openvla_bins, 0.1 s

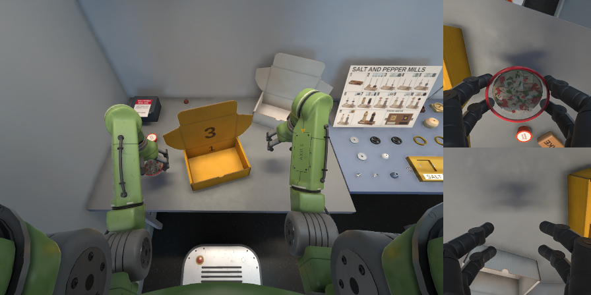R 226 -13 706, 0 36 93, -100 2 -1, 59, tips 19 -38 147, 18 37 147, -18 38 147, -18 -38 146. L -250 68 684, -1 53 85, -97 19 -13, 63, tips 18 40 146, 18 -39 146, -18 -40 146, -18 41 146. Base. Head 0 57. Camera 726, 0 -54 -84

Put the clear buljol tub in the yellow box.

128 128 128 128 128 128 120 128 128 128 128 128 128 128 128 128 128 128 128 148 127 128 128 127 127 97 128 128 128 128 128 128 128 128 128 128 128 128 128 128 128 128 128
